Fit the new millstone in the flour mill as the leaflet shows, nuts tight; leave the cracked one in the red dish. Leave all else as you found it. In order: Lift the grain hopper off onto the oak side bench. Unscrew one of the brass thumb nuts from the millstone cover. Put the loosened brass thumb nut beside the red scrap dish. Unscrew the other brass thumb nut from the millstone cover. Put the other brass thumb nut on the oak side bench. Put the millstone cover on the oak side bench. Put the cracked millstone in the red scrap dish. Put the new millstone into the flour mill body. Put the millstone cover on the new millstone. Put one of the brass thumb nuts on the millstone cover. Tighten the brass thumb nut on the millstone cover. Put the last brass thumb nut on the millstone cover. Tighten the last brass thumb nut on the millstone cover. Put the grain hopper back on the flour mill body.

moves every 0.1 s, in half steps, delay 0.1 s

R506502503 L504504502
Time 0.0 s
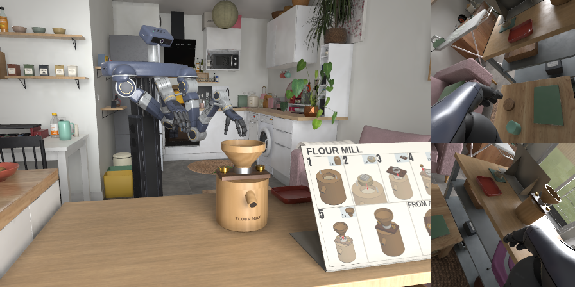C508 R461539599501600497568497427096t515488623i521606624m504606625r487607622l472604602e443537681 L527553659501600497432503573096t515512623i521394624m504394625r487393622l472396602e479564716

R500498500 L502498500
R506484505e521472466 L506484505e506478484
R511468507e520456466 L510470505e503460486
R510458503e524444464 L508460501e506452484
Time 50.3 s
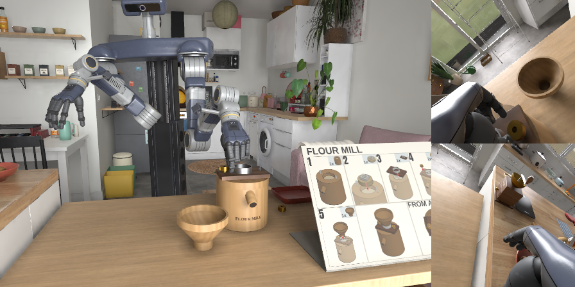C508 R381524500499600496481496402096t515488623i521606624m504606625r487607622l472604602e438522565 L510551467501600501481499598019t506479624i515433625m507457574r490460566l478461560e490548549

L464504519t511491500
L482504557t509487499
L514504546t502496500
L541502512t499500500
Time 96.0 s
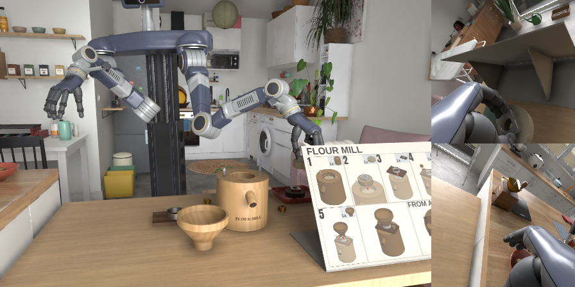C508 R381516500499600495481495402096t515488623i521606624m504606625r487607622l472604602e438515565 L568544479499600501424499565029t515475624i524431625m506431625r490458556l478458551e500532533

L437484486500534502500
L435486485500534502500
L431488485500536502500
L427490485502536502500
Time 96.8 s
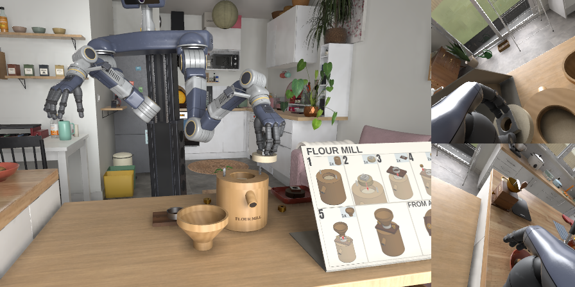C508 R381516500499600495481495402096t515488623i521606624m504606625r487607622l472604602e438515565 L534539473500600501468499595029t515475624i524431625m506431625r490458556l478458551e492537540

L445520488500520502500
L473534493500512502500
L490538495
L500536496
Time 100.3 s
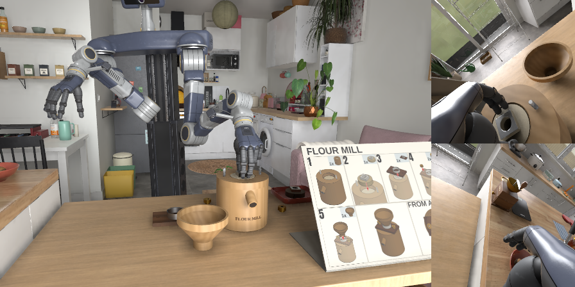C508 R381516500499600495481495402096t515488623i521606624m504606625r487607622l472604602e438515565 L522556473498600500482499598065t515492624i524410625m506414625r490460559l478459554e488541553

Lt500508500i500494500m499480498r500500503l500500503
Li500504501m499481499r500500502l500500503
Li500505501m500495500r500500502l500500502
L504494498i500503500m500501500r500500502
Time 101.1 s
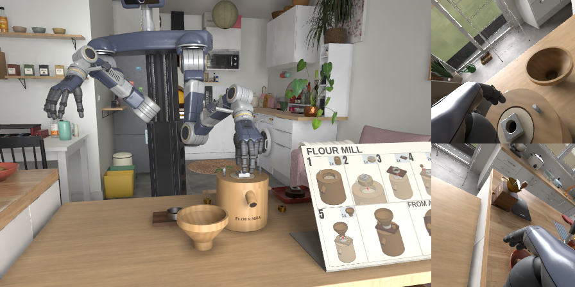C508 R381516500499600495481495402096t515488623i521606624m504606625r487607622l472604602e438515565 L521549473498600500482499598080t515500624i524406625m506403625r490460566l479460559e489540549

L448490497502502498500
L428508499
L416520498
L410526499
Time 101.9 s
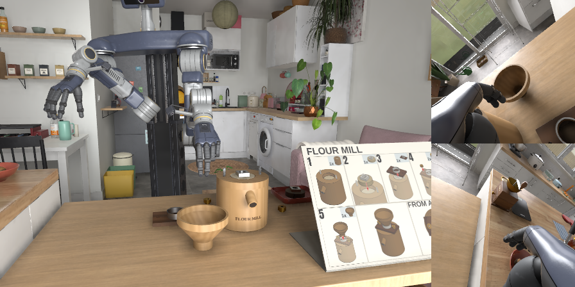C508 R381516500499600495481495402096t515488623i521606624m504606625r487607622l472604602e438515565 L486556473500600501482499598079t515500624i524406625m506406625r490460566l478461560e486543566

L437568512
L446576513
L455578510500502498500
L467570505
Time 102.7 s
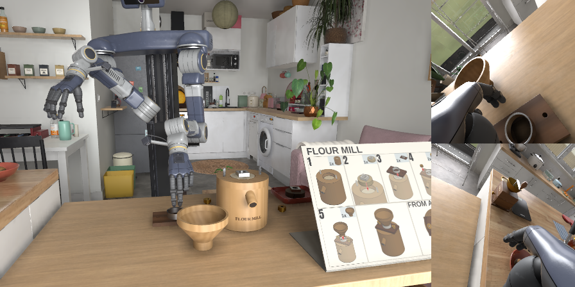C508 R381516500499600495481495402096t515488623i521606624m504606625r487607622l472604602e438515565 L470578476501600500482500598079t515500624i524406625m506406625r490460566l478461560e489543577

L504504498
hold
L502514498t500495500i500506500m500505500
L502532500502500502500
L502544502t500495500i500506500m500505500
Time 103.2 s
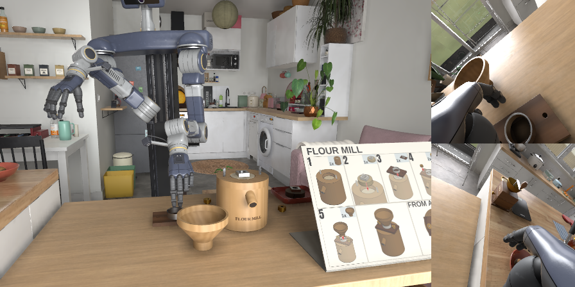C508 R381516500499600495481495402096t515488623i521606624m504606625r487607622l472604602e438515565 L470580476500600500482500598074t515498624i524410625m506408625r490460566l478461560e489543577

L502542500t500495500i500506500m501505500
L502536500t500495500i500506500m501505500
L502532500t500495500i500505500m500505500
L504522500t500495500i500505500m500505500
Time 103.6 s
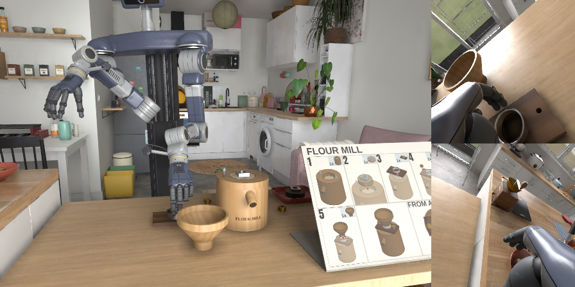C508 R381516500499600495481495402096t515488623i521606624m504606625r487607622l472604602e438515565 L470588476500600500481500598061t515492624i523417625m507414625r490460566l478461560e490543578

L504512500t500495500i500505500m500505500
Lt500496500i501500500m500505500
Lt500496500i500502500m500502500
Lt501484499i499508500m500506499r500499498l501499498
Lt501474495i498514498m499512497r500500497
Lt502471494i499515498m499514497r500500497l501499497
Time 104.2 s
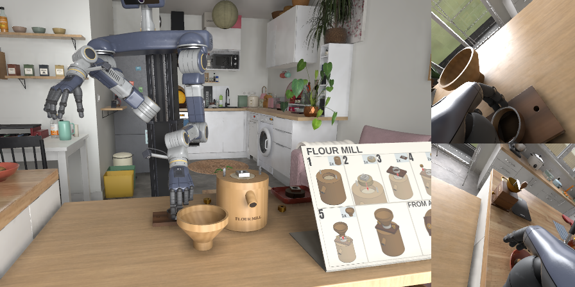C508 R381516500499600495481495402096t515488623i521606624m504606625r487607622l472604602e438515565 L470589476500600500482500598054t516488625i524419626m507418625r490460565l479461559e490543578

Lt502470494i499517498m500515497r500500497
Lr500500497l500500498
Lr500500497l500500498
L504496500r500500497l500500498
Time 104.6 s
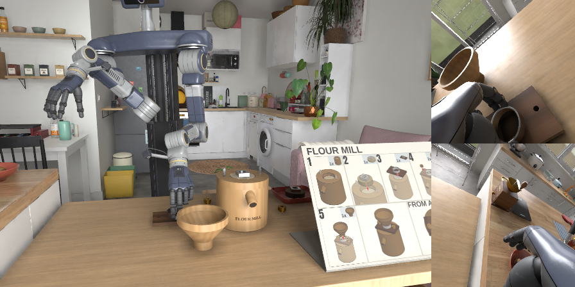C508 R381516500499600495481495402096t515488623i521606624m504606625r487607622l472604602e438515565 L470589476500600500482500598052t516487624i524420626m507419625r490460561l479460556e490543578

L504480500
L505456494i498516497r500499497l500499498
L509434491
L513420487
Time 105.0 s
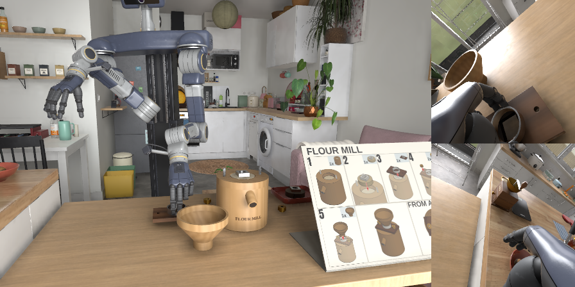C508 R381516500499600495481495402096t515488623i521606624m504606625r487607622l472604602e438515565 L470582476500600500482500598052t516487625i524420626m507419625r490459558l478459553e489543576

L520412482r499499499l500499498
L526408480
L532408481
L540410484r500498499
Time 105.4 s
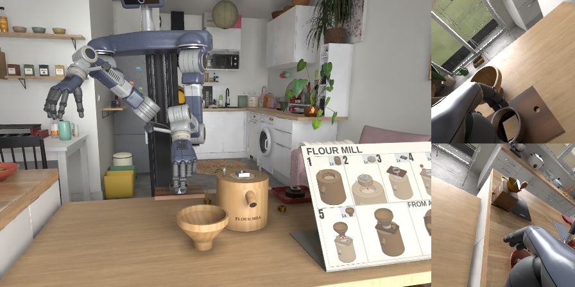C508 R381516500499600495481495402096t515488623i521606624m504606625r487607622l472604602e438515565 L474562472500600500482500598052t516487625i524420625m507420625r490458556l478458551e486543567

L547414489
L559422494
L572432499
L586450503
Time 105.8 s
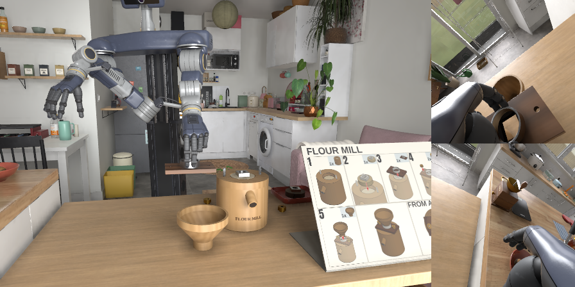C508 R381516500499600495481495402096t515488623i521606624m504606625r487607622l472604602e438515565 L485543471500600500482500598052t516487625i524420625m507420625r490457556l478458551e484542554

L596468504502500500500
L600486502
L602502502
L596514502
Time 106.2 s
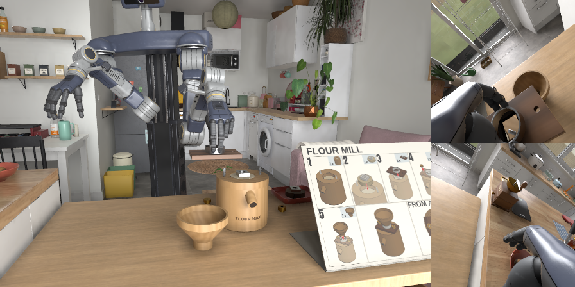C508 R381516500499600495481495402096t515488623i521606624m504606625r487607622l472604602e438515565 L506536472499600500481500598052t516487625i524420625m507419625r490457556l478458551e488539546

L584526500
L562534500
L534538499
L514530499
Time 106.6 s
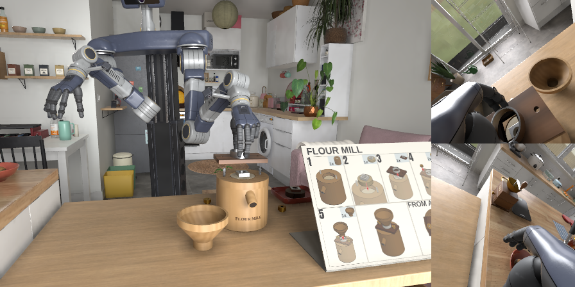C508 R381516500499600495481495402096t515488623i521606624m504606625r487607622l472604602e438515565 L521542473499600501482499598052t516487625i524420625m507419625r490457556l478458551e490539546

hold
hold
L504504498
hold
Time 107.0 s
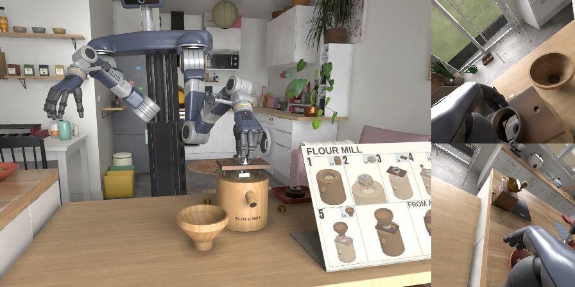C508 R381516500499600495481495402096t515488623i521606624m504606625r487607622l472604602e438515565 L522544473500600500482500598052t516487625i524420625m507419625r490457556l478458551e490540547

L504506498
L504510498502498500500
L504514498
L504514498
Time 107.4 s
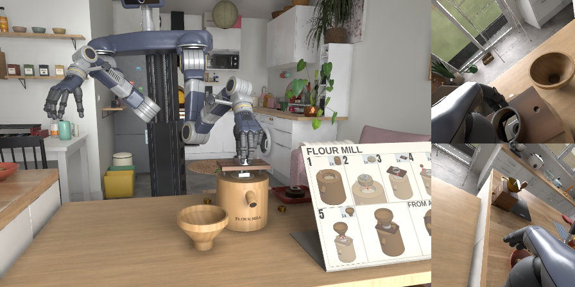C508 R381516500499600495481495402096t515488623i521606624m504606625r487607622l472604602e438515565 L522545473499600501481499598052t516487625i524420625m507419625r490457556l478458551e490540548

L504514498500498500500
L504514498500496500500
L504514498
L504514498
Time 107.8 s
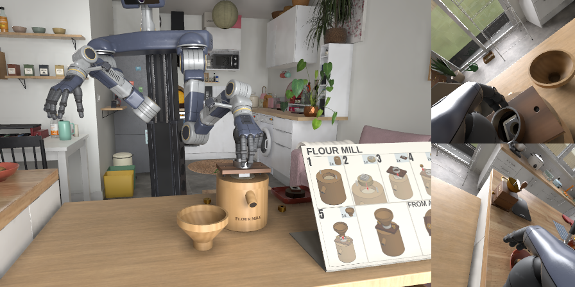C508 R381516500499600495481495402096t515488623i521606624m504606625r487607622l472604602e438515565 L522548473499600500479499598052t515487625i524420625m507419625r490457556l478458551e489540550

L504516498
L504516498
L504514498
L504514498
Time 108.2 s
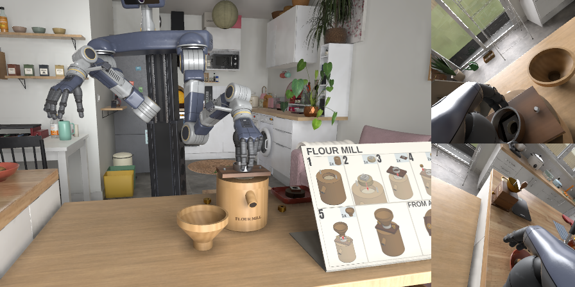C508 R381516500499600495481495402096t515488623i521606624m504606625r487607622l472604602e438515565 L522550473499600500479499598052t515487625i524420625m507419625r490457556l478458551e489541551

L504514500
L504512500
hold
hold
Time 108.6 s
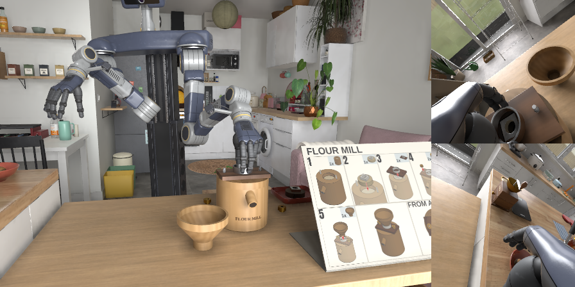C508 R381516500499600495481495402096t515488623i521606624m504606625r487607622l472604602e438515565 L522552473499600500479500598052t515487625i524420625m507419625r490457556l478458551e489541552

L506502501500500500500
hold
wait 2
Lt503475495i498513498m499512497
Lt501491499i499505499m500505499
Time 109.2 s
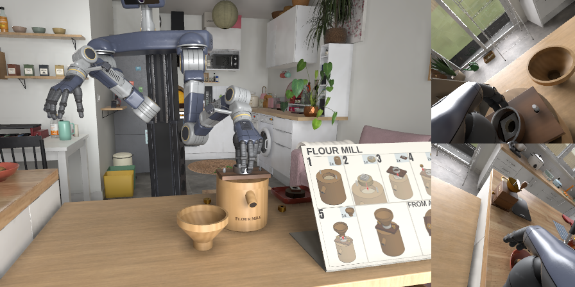C508 R381516500499600495481495402096t515488623i521606624m504606625r487607622l472604602e438515565 L522552473499600500479500598055t515489624i524419625m507418625r490457556l478458551e489541552

Lt500501500i500499500m500499500
Lt500502500i500498500m500498500
Lt500503500i500497500m500497500
Lt500503500i500496500m500496500
Lt500509500i500491500m500491500r500501502l500501501
Lt500507500i500493500m500494500r500502506l501502505
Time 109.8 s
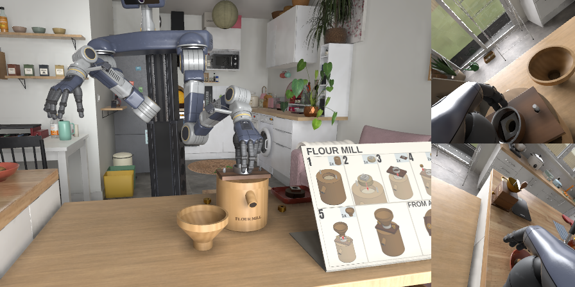C508 R381516500499600495481495402096t515488623i521606624m504606625r487607622l472604602e438515565 L522552473499600500478500598065t515493625i524414625m507413625r490457556l478458551e489541552

Lt500504500r500502504l500502504
Lr500503504l501501506
L504504498r500502504
L504490496t500499500l501501504
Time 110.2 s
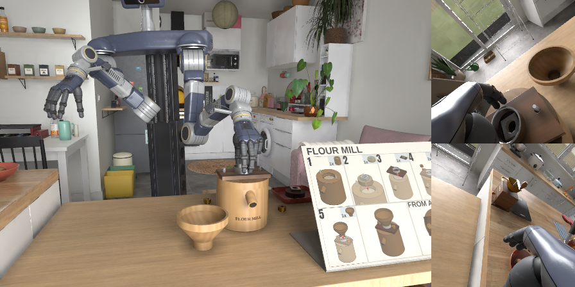C508 R381516500499600495481495402096t515488623i521606624m504606625r487607622l472604602e438515565 L522551473499600500479500598073t515497625i524410625m507410625r490461563l479461558e489541552

L504472496504500500500l500500502
L504464496r500499502l500500501
L504466498
L504480498
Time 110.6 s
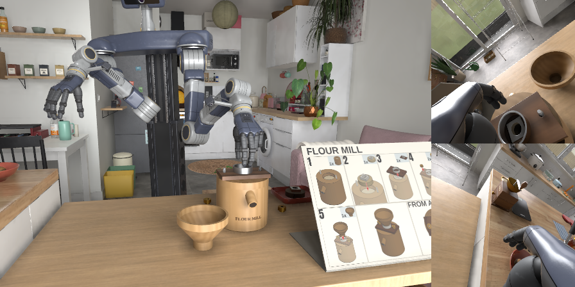C508 R381516500499600495481495402096t515488623i521606624m504606625r487607622l472604602e438515565 L522543473499600501478499598072t515497624i524410625m507410625r490460565l479461560e490540547

hold
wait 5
L504504496
hold
hold
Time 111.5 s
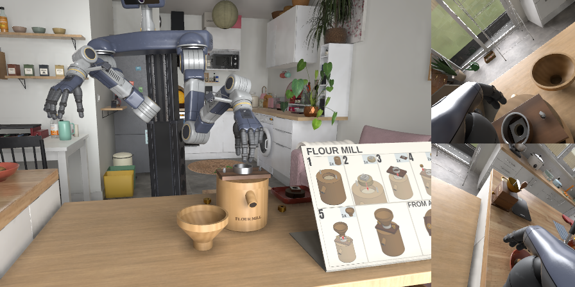C508 R381516500499600495481495402096t515488623i521606624m504606625r487607622l472604602e438515565 L522543472499600501478499598072t515497624i524410625m507410625r490460566l479461560e490539546

hold
Li499500500m500501500
Lt500503500i497496500m499510498
Lt500509500i495490500m498531485
Lt500513499i493487499m499543462
Lt500512498i494490498m501532456
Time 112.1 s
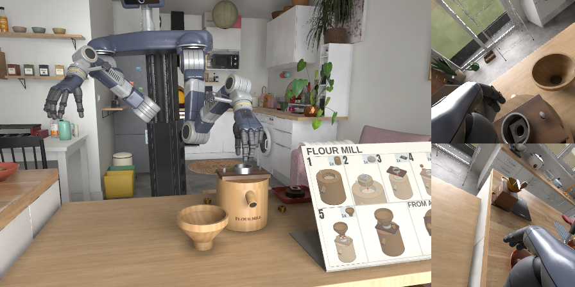C508 R381516500499600495481495402096t515488623i521606624m504606625r487607622l472604602e438515565 L522543472499600501478499598071t515503625i520402626m505433616r490460566l479461560e490539546

Lm501514470
hold
Lm500501494
hold
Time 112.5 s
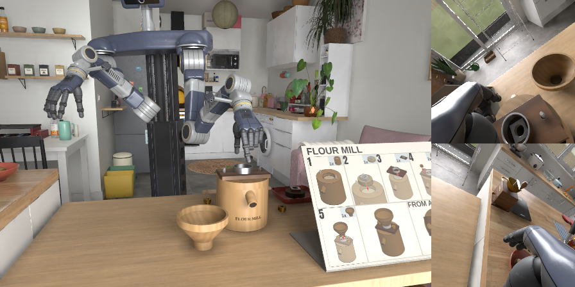C508 R381516500499600495481495402096t515488623i521606624m504606625r487607622l472604602e438515565 L522543472499600501478499598070t515512623i515398625m506456578r490460566l479461560e490539546

hold
hold
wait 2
L502504500t501498501i500501500
L492504515t500485502i499509501
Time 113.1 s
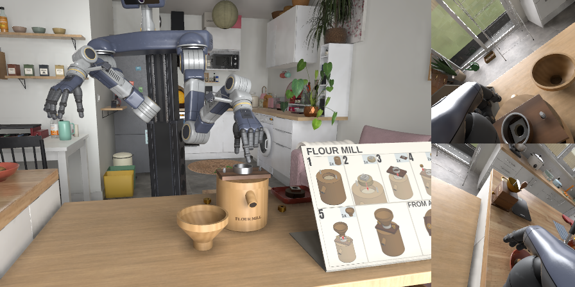C508 R381516500499600495481495402096t515488623i521606624m504606625r487607622l472604602e438515565 L522543472499600501478499598070t515512623i515398625m506456574r490460566l479461560e490539546

L479504534t500483501i499511500
L464508557500502498500i500506499
L452514576t500490500i500503498
L445524583502502500500t500488500i500507499
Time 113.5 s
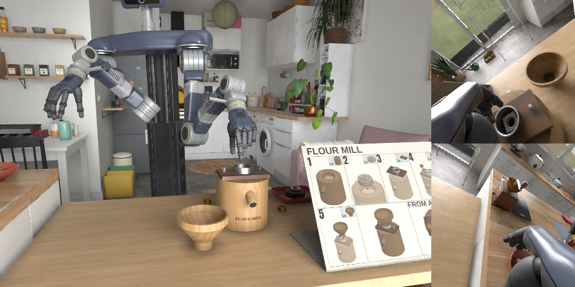C508 R381516500499600495481495402096t515488623i521606624m504606625r487607622l472604602e438515565 L515544482500600500479500598047t515495624i515410626m506456574r490460566l479461560e487543561

L448534581t500493500i500511500
L452554574504504500500t500496500i500510500
L457574566t500497500i500505500
L466590557i500503500
